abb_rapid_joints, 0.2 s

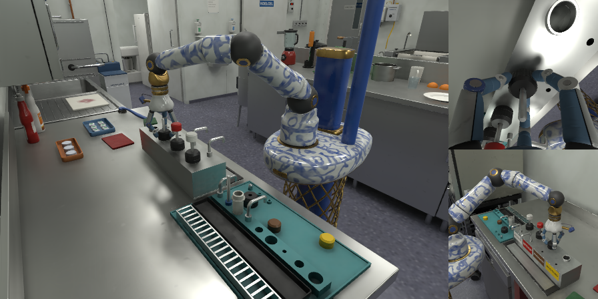R joints 3 53 -68 86 50 76 118, 444 -347 1028, 1 1 -100, -97 24 -1, 43, tips 0 -30 146, 27 10 146, -24 19 146. Torso joints 586. Base. Camera 993 511 1429, -64 -63 -43, -70 72 -1
MoveAbsJ [2.9,52.9,-67.9,85.5,50.5,75.8,118.0], vmax, fine, tool0;
g_MoveTo 42.9;
Set_thumb [0.0,-29.9,146.3];
Set_index [26.7,9.7,145.8];
Set_middle [-23.6,18.6,146.0];
Set_torso [585.5];
Set_base [0.0,0.0,0.0];

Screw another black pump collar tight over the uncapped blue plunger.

MoveAbsJ [2.3,53.6,-69.2,86.2,51.7,76.1,123.0], vmax, fine, tool0;
g_MoveTo 27.7;
Set_thumb [0.0,-13.2,140.0];
Set_index [2.7,7.7,136.8];
Set_middle [-8.6,0.7,138.0];
Set_base [0.1,-0.1,0.0];
